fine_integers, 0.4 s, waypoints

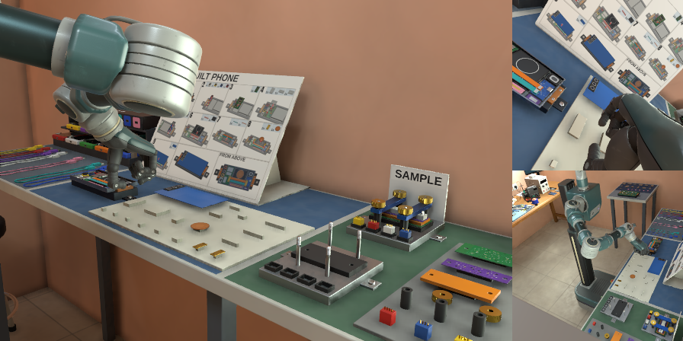R 489 -49 48, 0 0 -100, 100 1 0, 16, tips 17 25 107, 17 69 108, 6 44 74, -10 40 66, -21 39 59. Base. Camera -48 -876 332, 72 65 -25, 68 -74 1
48925,-4876,4819,22108,22305,37,1621,1723,2504,10666,1726,6872,10794,618,4379,7445,-975,4042,6562,-2111,3918,5937,0,0,0

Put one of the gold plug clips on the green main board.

46354,-19326,4531,22114,22320,-26,1600,1715,2472,10664,1772,6921,10793,619,4381,7458,-978,4057,6550,-2070,3902,5953,2,4,2
